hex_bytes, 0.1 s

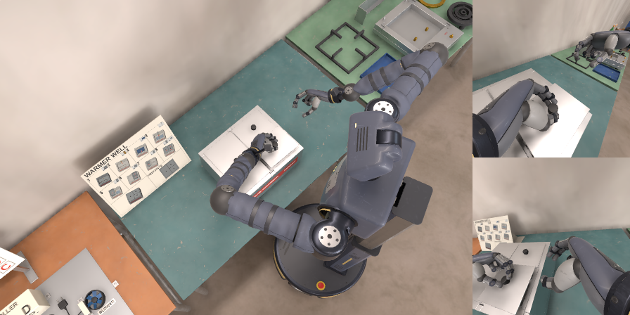R 201 1454 820, -62 64 -45, -59 0 81, 41, tips 15 19 124, 24 75 125, 6 75 125, -10 40 66, -22 39 59. L 89 1517 689, 68 72 14, 20 0 -98, 16, tips 14 -32 124, 24 -62 125, 7 -64 125, -10 -43 56, -22 -42 51. Base. Camera 1737, -5 92 38, 100 5 0

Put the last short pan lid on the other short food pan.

8008008008008008009278008008008008008008008008008008008008008008007DD80882F8137C7810FCF800800800800800800800800800800800800800800800800800800
